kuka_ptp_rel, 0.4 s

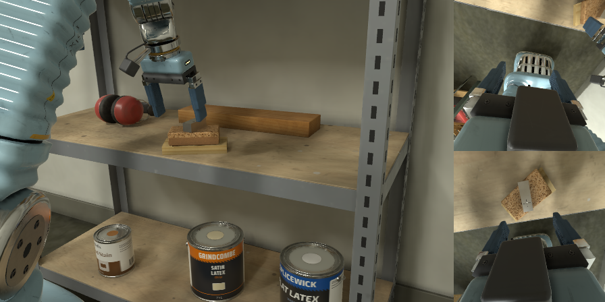R joints -25 25 -3 95 -28 55 34, 558 -92 99, 27 0 -96, 0 -100 0, 94. L joints -28 15 1 83 -18 92 30, 450 111 241, 0 0 -100, 0 -100 0, 94. Torso joints 179. Camera -122 -598 286, 82 48 -31, 49 -87 -3

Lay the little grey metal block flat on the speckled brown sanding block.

R: PTP_REL {A1 -3.32, A2 -7.92, A3 0.22, A4 11.40, A5 -1.73, A6 -1.49, A7 5.39}
L: PTP_REL {A1 0.03, A2 0.07, A3 -0.01, A4 -0.06, A5 0.01, A6 0.00, A7 -0.04}
